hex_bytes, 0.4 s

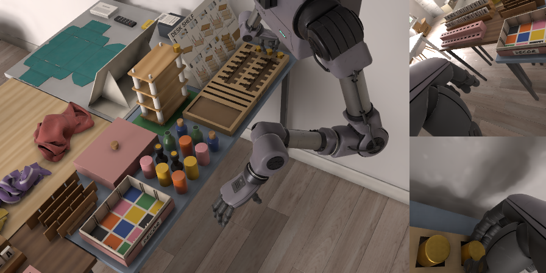R 179 1327 1701, 7 99 -12, 89 0 45, 23, tips 15 29 124, 22 67 125, 5 66 125, -11 40 61, -27 38 55. L -7 1055 671, 8 100 -5, 97 -7 23, 96, tips 15 12 123, 26 -105 124, 5 -106 125, -16 -106 122, -40 -102 103. Base. Camera 1377, -7 75 66, 100 9 0

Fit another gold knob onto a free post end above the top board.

7EE7FD764800800800EAF8008008008008008008008008007FF8077D87FF80D7E1800800800800800800000800800800800800800800800800800800800800800800800800800
